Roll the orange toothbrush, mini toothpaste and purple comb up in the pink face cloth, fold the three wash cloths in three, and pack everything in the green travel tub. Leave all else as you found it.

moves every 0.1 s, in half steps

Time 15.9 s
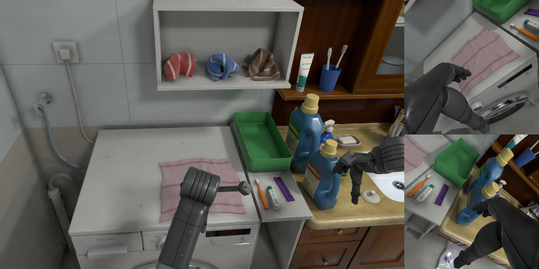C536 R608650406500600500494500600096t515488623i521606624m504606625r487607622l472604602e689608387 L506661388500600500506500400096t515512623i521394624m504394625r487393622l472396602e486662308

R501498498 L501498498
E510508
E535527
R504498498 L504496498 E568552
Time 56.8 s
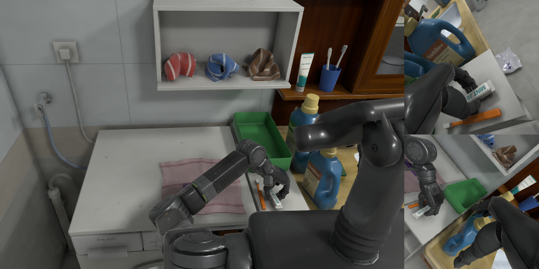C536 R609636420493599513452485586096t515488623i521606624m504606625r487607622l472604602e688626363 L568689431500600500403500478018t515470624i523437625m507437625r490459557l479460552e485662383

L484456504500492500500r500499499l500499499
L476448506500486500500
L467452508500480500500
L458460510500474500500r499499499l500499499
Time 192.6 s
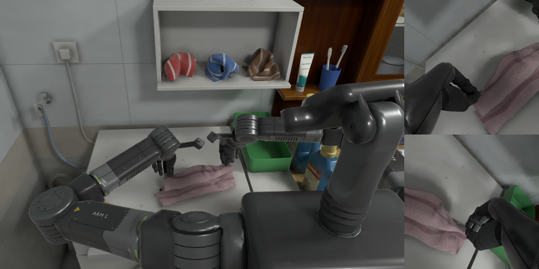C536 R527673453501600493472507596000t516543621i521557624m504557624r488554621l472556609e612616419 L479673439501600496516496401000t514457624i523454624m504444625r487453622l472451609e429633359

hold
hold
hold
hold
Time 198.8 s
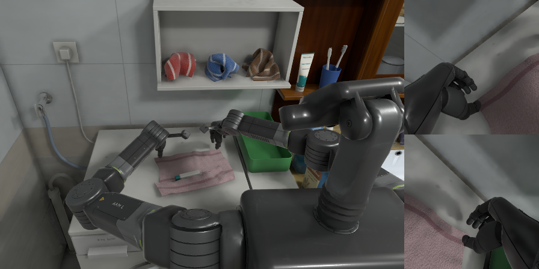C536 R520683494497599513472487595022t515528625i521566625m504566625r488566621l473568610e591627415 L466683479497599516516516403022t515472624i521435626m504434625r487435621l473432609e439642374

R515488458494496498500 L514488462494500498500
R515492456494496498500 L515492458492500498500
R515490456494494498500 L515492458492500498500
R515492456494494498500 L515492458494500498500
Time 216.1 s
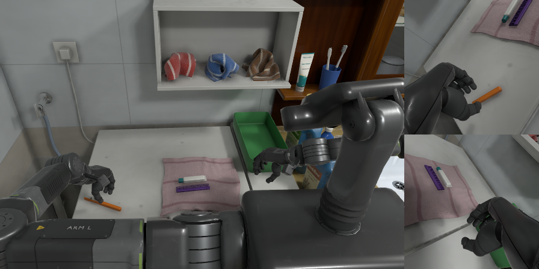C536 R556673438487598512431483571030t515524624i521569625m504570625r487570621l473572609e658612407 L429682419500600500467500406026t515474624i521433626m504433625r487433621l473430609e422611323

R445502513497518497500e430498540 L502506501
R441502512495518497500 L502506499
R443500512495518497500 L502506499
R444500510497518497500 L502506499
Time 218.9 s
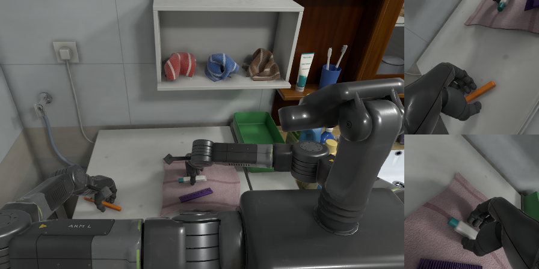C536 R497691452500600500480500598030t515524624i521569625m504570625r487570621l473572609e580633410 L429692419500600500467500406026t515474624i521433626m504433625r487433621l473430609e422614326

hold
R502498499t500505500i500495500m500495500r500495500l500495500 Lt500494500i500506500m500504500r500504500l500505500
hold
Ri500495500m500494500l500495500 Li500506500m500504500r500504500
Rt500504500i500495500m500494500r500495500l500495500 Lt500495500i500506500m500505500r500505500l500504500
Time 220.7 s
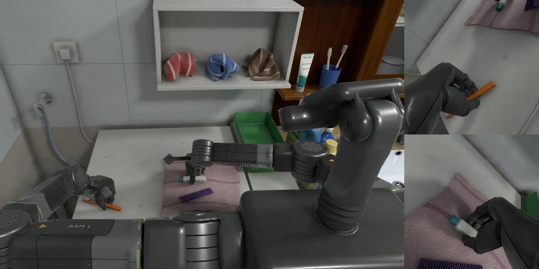C536 R497691452500600500480500598018t516529625i521562625m504561625r488559622l472557609e580633410 L429692419500600500467500406008t515465625i521442626m504442625r487443622l472446609e422614326

L502496501
R502496499 L502492501
R502490499r500499500 L502486501
R502486499 L502478499
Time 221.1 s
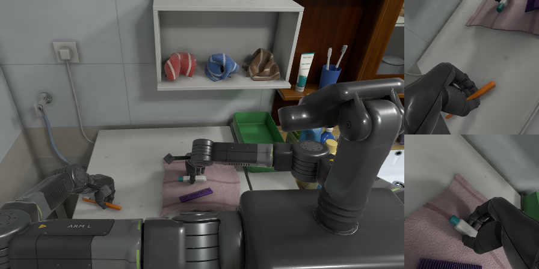C536 R497690452500600500480500598018t516529625i521562625m504561625r488559622l472557609e580633410 L429691419500600500467500406008t515465624i521442626m504442625r487443622l472446609e422613326

R502484499 L502470499t500491497r500502499
R505482497 L504466499
R507484496 L508470502502498499500
R510488492500504500500 L517478506507496498500
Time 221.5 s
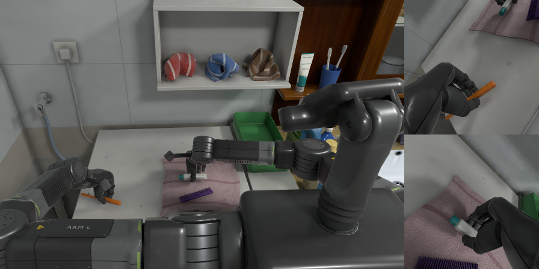C536 R498687451500600500481500598018t516529625i521562625m504561625r488559622l472557609e581632411 L430685420500600501467501405008t515465624i521442626m504442625r487444622l472446609e422612324

R515494491500506500500 L527484509511492499500
R517496490500506500500 L530486510511490497500
R518498488500506500500 L530486510511490497500
R518498488500506500500 L528488511511490497500
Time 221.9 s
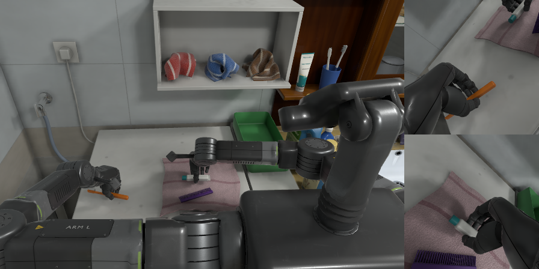C536 R501687449500600500485500599018t516529625i521562625m504561625r488559622l472557609e584632412 L435682423502600509474509404008t515465624i521442626m504442625r487444622l472446609e422610323

R518498488500506500500e507494504 L530490512511490499500
R518496488 L530490510511490499500
R515496489500504500500 L530488510513492497500
R517500490500506500500 L530488512513492497500
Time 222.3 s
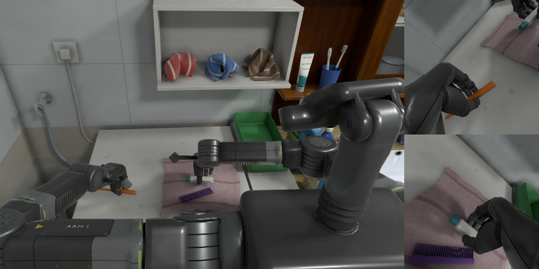C536 R504687447500600500489500599018t516529625i521562625m504561625r488559622l472557609e586631413 L441680426503598518481518404008t515465624i521442626m504442625r487444622l472446609e422609322

R515502491500506500500 L532490510511490497500
R510506492 L532490510511490497500t499491497m500501500
R505510495 L530490510511490499500
R503512497 L529492509511490499500
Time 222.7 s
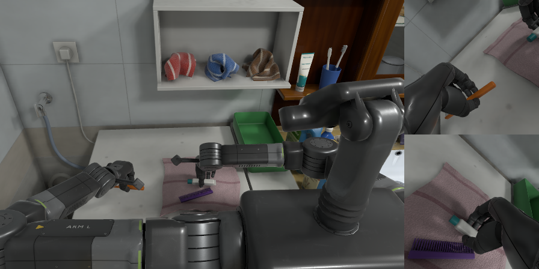C536 R506689446500600500491500600018t516529625i521562625m504561625r488559622l472557609e588632413 L447679428502597526488526404008t515466624i521443626m504442625r487444622l472446609e422610323

R502510499e495520495 L523492508509492498500
R502506499e496524493 L515492506507496498500
Re495518495 L510494503
hold
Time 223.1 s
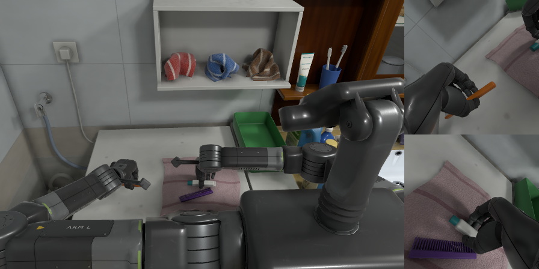C536 R506690446500600500491500600018t516529625i521562625m504561625r488559622l472557609e588636412 L450678430503595530491530405008t515466624i521443626m504442625r487444622l472446609e422611323

hold
R502498501
hold
hold
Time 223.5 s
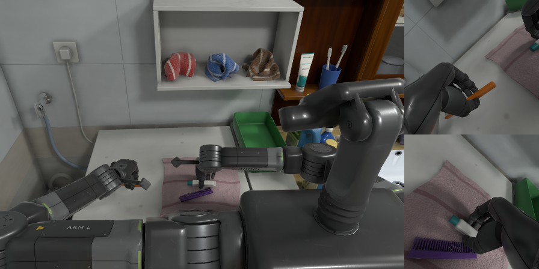C536 R506690446500600500491500600018t516529625i521562625m504561625r488559622l472557609e588636412 L450678430503595530491530405008t515466624i521443626m504442625r487444622l472446609e422611323

Rt501510498
Rt500505499i500497499m500499499r500499500
Rt499500500i500501500m500501500r500501500
Rt500499500l500501500
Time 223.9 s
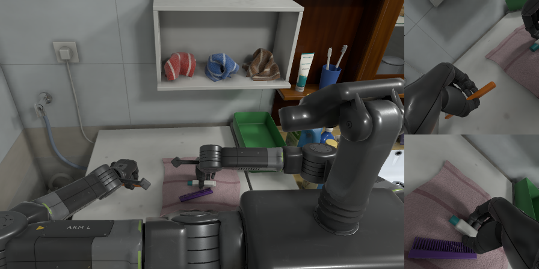C536 R506690446500600500491500600019t516528625i521563625m504562625r488560622l472557609e588636412 L450678430503595530491530405008t515466624i521443626m504442625r487444622l472446609e422611323

Rt500498500i500502500m500502500r500502500l500502500
Rt500498500i500502500m500502500r500503500l500503500
Rt500497500i500503500m500504500r500504500l500504500
Ri500504500m500506500r500509500l500508500
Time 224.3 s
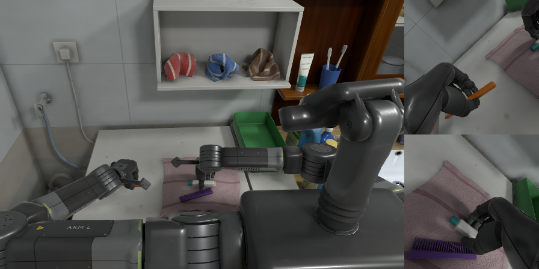C536 R506690446500600500491500600025t516526625i521566626m504565625r488563622l472561609e588636412 L450678430503595530491530405008t515466624i521443626m504442625r487444622l472446609e422611323

Rt499498500r500507500l500509500
Rl500509500
hold
hold
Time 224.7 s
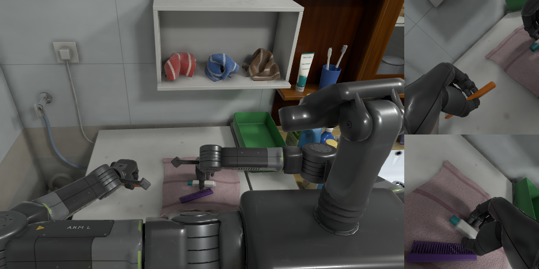C536 R506690446500600500491500600029t515525625i521569625m504569625r488570622l472570609e588636412 L450678430503595530491530405008t515466624i521443626m504442625r487444622l472446609e422611323

hold
hold
R502490499
R502480499
R504464499
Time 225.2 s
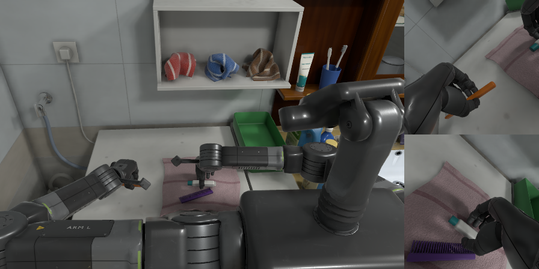C536 R506689446500600500491500600029t515524625i521569625m504569625r488570622l472571609e588635413 L450678430503595530491530405008t515466624i521443626m504442625r487444622l472446609e422611323

R509454496 Lt499491498i500508497r501503499
R527458491502492501500
R547470487504484501500
R562480485506480502500t500501500e576488520
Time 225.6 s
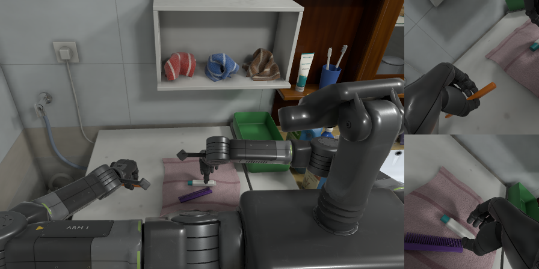C536 R511681445499600501485498599029t515524625i521569625m504569625r488570622l472571609e595633416 L449678430503595530491530405008t515466625i521444625m504443625r488444622l472446609e422611323

R567484482506478502500 Li499506498m500499500r500502499
R567488480504478501500
R567488480503478503500 Lt500490497m500501499
R567486482505478503500
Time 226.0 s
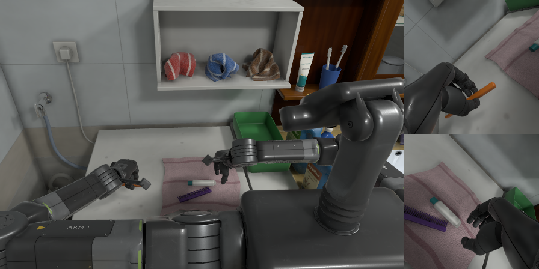C536 R525678441497600505470494595029t515525625i521569625m504569625r488570622l472571609e614631418 L450678430503595530491530405009t514466625i521443626m504442625r487444621l472446609e422611323

R567486482506478502500
R567488482504478501500e583488492
R567488482504478501500e586488487
R569488483506478502500e586488481
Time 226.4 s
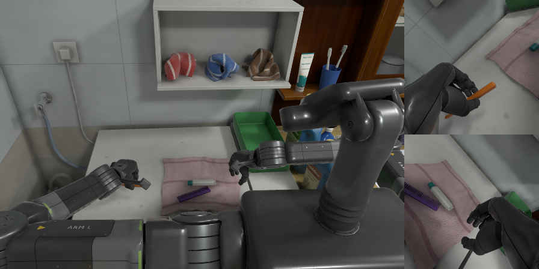C536 R538676438495599509455490589029t515525625i521569625m504569625r488570622l472571609e632630417 L450678430503595530491530405008t515466625i521443626m504442624r487444621l472446609e422611323

R567486482505478503500e587488475
R564486484503480503500
R557488486504482501500
R542492490502486501500
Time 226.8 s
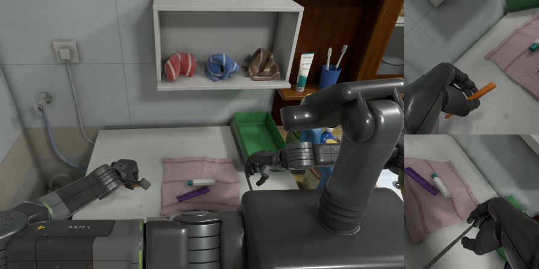C536 R551673435492599512442486581029t515525625i521569625m504569625r488570622l472571609e650627411 L450678430503595530491530405008t515466625i521443626m504442624r487444621l472446609e422611323

R527496492502492501500
hold
hold
hold
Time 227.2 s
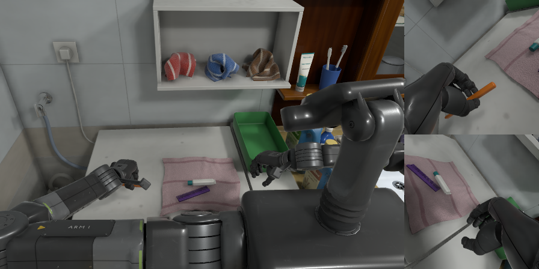C536 R555673434491599512440485578029t515525625i521569625m504569625r488570622l472571609e654627409 L450678430503595530491530405008t515466625i521443626m504442624r487444621l472446609e422611323

L506498500498498499500
R504498499 L515498498498496501500
L528500495496494501500
L539502494494492500500
